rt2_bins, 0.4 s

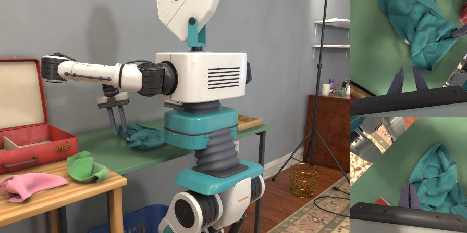R 322 -102 43, 5 20 -98, 80 58 16, 3. L 397 146 82, -3 -18 -98, -66 -73 16, 30. Base. Camera -757 835 421, 74 -65 -20, -66 -75 0

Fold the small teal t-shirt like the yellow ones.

0 128 128 128 128 128 128 243 132 118 128 131 113 75 163 128 128 128
